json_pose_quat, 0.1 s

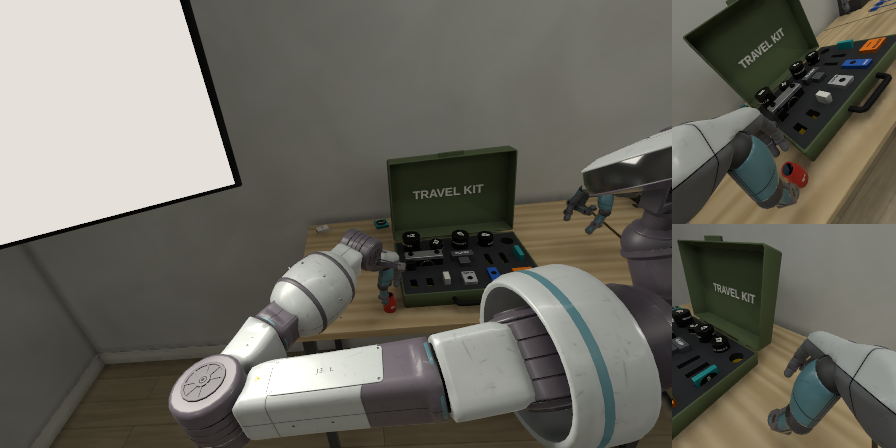R 655 -330 926, -4 44 -90, 99 13 1, 40, tips 22 16 153, 21 99 155, 9 54 93. L 581 302 877, 0 0 -100, -85 52 0, 57, tips 22 -20 153, 34 -97 155, 9 -97 155. Base. Camera -223 477 1601, 86 -6 -51, -15 -98 -14
{"right": {"position": [0.655, -0.330, 0.926], "rotation": [0.165, -0.643, -0.732, -0.153], "gripper": 0.040, "thumb": [0.022, 0.016, 0.153], "index": [0.021, 0.099, 0.155], "middle": [0.009, 0.054, 0.093]}, "left": {"position": [0.581, 0.302, 0.877], "rotation": [0.001, 0.488, -0.873, 0.002], "gripper": 0.057, "thumb": [0.022, -0.020, 0.153], "index": [0.034, -0.097, 0.155], "middle": [0.009, -0.097, 0.155]}, "base": [0.000, 0.000, 0.000]}

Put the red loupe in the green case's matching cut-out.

{"right": {"position": [0.656, -0.330, 0.926], "rotation": [0.166, -0.643, -0.732, -0.154], "index": [0.021, 0.100, 0.155], "middle": [0.009, 0.054, 0.092]}, "left": {"position": [0.582, 0.302, 0.866], "rotation": [0.002, 0.484, -0.875, 0.006], "gripper": 0.048, "thumb": [0.022, -0.024, 0.153], "index": [0.034, -0.092, 0.155], "middle": [0.009, -0.091, 0.155]}}
